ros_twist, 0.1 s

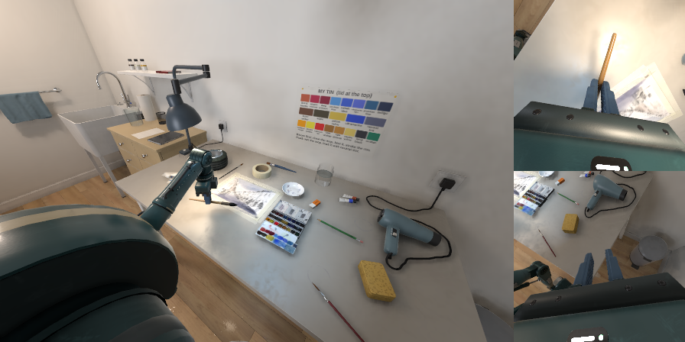R 384 -365 243, 57 42 -70, 65 -76 8, 23. L 426 524 70, 2 7 -100, 81 58 5, 8. Base. Head 35 33. Camera 102 51 566, 69 48 -55, 57 -82 0

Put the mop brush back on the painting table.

right_twist: {linear: {x: 0.000, y: 0.000, z: 0.000}, angular: {x: 0.00, y: 0.00, z: 0.00}}
right_gripper: {position: 0.023}
left_twist: {linear: {x: -0.046, y: -0.001, z: -0.034}, angular: {x: -0.24, y: -0.17, z: 0.66}}
left_gripper: {position: 0.000}
cmd_vel: {linear: {x: 0.000, y: 0.000}, angular: {z: 0.00}}
head: {pan: 0.00, tilt: 0.00}
